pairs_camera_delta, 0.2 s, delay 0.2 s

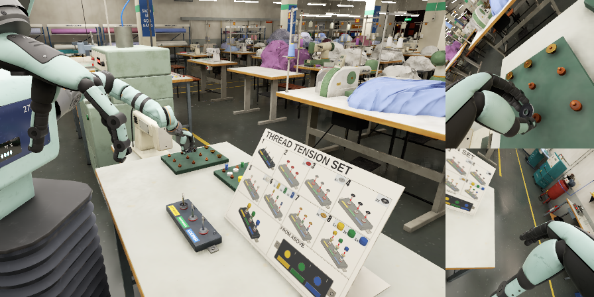R -153 -3 314, 1 93 37, 99 5 -14, 81, tips 13 -10 103, 18 89 104, 3 90 105. L -153 10 1288, 3 92 38, -59 33 -73, 19, tips 13 -23 105, 20 -56 105, 6 -55 105. Base. Camera 1336, -1 -93 -37

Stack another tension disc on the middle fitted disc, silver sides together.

R: position x=+0 y=+0 z=+0 rotation rx=+0.1 ry=+0.0 rz=+0.0 | L: position x=+25 y=-12 z=-79 rotation rx=+0.1 ry=+5.0 rz=+2.0 grip=-15 thumb thumb_x=+1 thumb_y=-5 thumb_z=-1 index index_x=+0 index_y=+4 index_z=-1 middle middle_x=+0 middle_y=+3 middle_z=-1 | base forward=+0 left=+0 turn_left=+0.0
